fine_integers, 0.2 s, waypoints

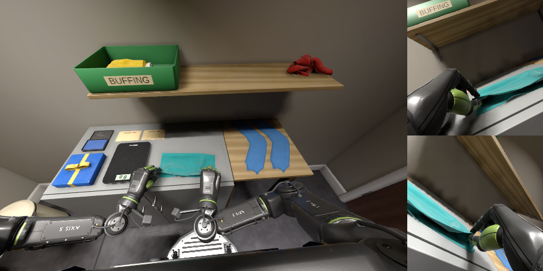R 378 -47 834, 73 -20 -65, 65 -7 75, 0, tips 15 38 125, 17 53 125, 6 44 67, -10 41 59, -22 41 53. L 394 169 830, 67 -39 -64, -68 4 -74, 0, tips 14 -39 125, 16 -54 126, 6 -44 68, -10 -41 60, -21 -40 53. Base. Camera 100 -5 1380, 67 -5 -74, -8 -100 0
37787,-4740,83415,17992,15320,6112,0,1459,3824,12459,1663,5322,12543,636,4402,6726,-993,4144,5893,-2191,4143,5278,39443,16920,83042,-16205,20269,-11454,0,1403,-3881,12458,1650,-5378,12558,639,-4364,6802,-961,-4137,6000,-2139,-4009,5330,0,0,0

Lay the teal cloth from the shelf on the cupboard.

37834,-4839,83634,17987,15325,6095,900,1459,2924,12459,1463,6522,12543,636,4402,7426,-996,4119,6216,-2118,3988,5668,39498,16920,83234,-16197,20272,-11459,879,1503,-2981,12458,1450,-6478,12558,639,-4364,7402,-966,-4133,6215,-2148,-3993,5669,0,6,0
